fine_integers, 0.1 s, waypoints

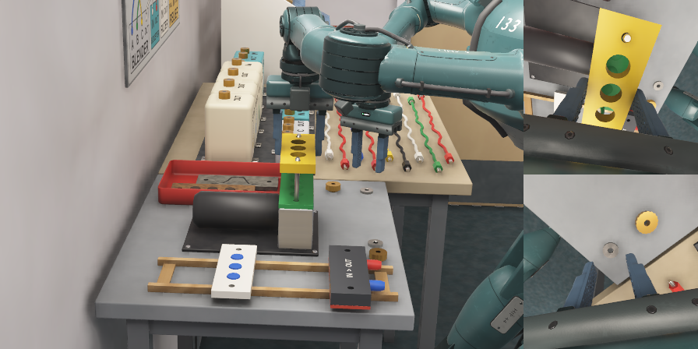R 288 -256 61, 0 0 -100, 86 -51 0, 40. L 428 -42 161, 0 0 -100, -100 0 0, 57. Base. Camera 432 1359 626, 4 -94 -35, -100 -5 1
28763,-25588,6054,-27299,-15529,-14,4030,42777,-4240,16061,22222,-22207,28,5720,0,0,0

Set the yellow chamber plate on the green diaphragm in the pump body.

28764,-25589,6060,-27329,-15485,-20,4030,42788,-4246,11479,22267,-22148,52,4775,50,-40,1
